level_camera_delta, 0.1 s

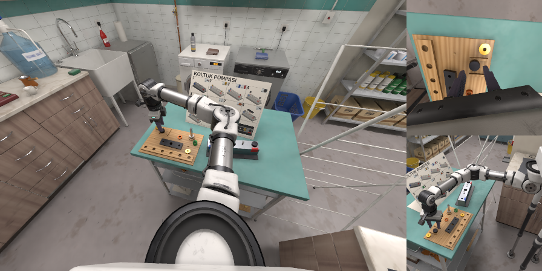R -232 524 533, 0 100 -1, -2 1 100, 40. Camera 1469, 0 75 66, 100 0 0

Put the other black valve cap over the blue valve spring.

R498507500501498500500
